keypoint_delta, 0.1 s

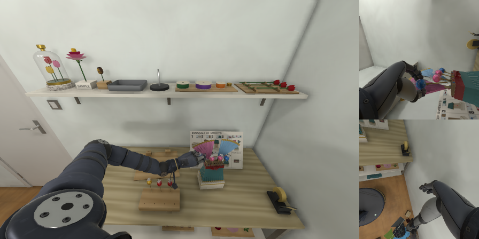R 472 402 -71, -32 91 -28, 69 42 59, 96, tips 15 -12 123, 21 106 124, 4 106 125, -13 107 122, -28 104 102. L 121 542 473, 69 26 67, -65 62 44, 26, tips 15 -26 124, 24 -65 125, 6 -68 125, -10 -43 56, -22 -42 51. Base. Head 34 32. Camera 845, 0 52 85, 100 0 0

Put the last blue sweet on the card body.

R500500500t500500500 L506508506507490494489510507t502480494i499509497m500509497r500500500l500500500 B500500500 E499500
